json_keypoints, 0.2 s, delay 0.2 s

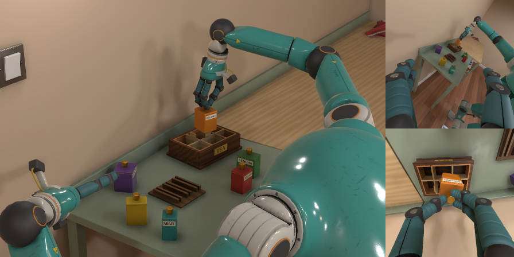R 611 -463 182, 21 -3 -98, 14 99 0, 7, tips 0 -13 145, 12 9 146, -12 13 146. L 431 283 300, 37 -89 -27, -81 -45 38, 126, tips 0 75 145, 12 -74 147, -12 -74 147. Base. Camera -337 1046 918, 50 -76 -42, -83 -56 1
{"right": {"points": [586.6, -460.0, 299.2, 609.4, -476.7, 181.8, 613.3, -449.8, 181.9], "thumb": [0.0, -13.1, 145.1], "index": [11.5, 9.5, 146.1], "middle": [-11.5, 12.9, 146.4]}, "left": {"points": [387.3, 389.2, 333.0, 372.3, 249.7, 328.2, 490.2, 315.4, 272.3], "thumb": [0.0, 75.2, 145.4], "index": [11.5, -74.1, 146.5], "middle": [-11.5, -74.1, 146.5]}, "base": [0.0, 0.0, 0.000]}

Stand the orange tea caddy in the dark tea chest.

{"right": {"points": [634.1, -434.1, 289.8, 659.5, -444.0, 172.5, 659.6, -424.0, 172.5], "thumb": [0.0, -6.2, 142.5], "index": [11.5, 5.4, 144.3], "middle": [-11.5, 6.4, 144.1]}, "left": {"points": [387.0, 389.5, 333.2, 371.9, 249.9, 328.4, 489.9, 315.5, 272.6]}}
